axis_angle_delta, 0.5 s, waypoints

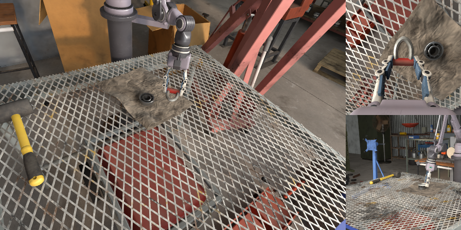R 336 323 71, 21 0 -98, -1 -100 -1, 49. Camera 944 345 553, -70 -1 -72, -14 98 13

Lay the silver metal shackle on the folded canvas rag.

position: -1.1 -0.2 -4.6; rotation: 0.15 0.83 -0.54 0.8; gripper: 7.3
